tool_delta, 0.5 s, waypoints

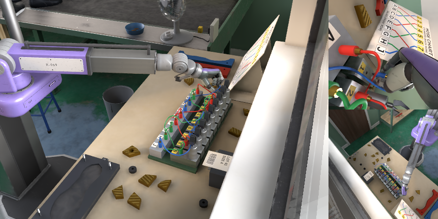R 206 879 1260, 54 71 -46, 65 -1 76, 0, tips 16 38 122, 16 61 122, 6 33 74, -8 29 67, -18 31 59. Base. Camera 962, -3 61 79, 100 4 0

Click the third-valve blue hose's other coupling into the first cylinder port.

R509490487503499494500t499509497i501491498m500500498r500500497l501500500 B500500500
